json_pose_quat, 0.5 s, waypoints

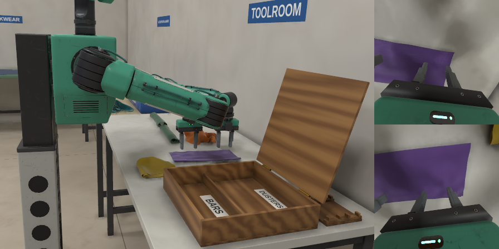R 491 110 893, 1 0 -100, -100 -3 -1, 53. L 662 105 893, 0 -1 -100, 100 -3 0, 47. Base. Camera 42 -1367 1378, 28 93 -24, 96 -28 4
{"right": {"position": [0.491, 0.110, 0.893], "rotation": [0.003, -0.718, 0.696, -0.004], "gripper": 0.053}, "left": {"position": [0.662, 0.105, 0.893], "rotation": [0.002, 0.719, 0.695, -0.002], "gripper": 0.047}, "base": [0.000, 0.000, 0.000]}

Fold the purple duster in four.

{"right": {"position": [0.493, 0.109, 0.889], "rotation": [0.002, -0.696, 0.718, -0.003]}, "left": {"rotation": [0.002, 0.720, 0.694, -0.002]}}
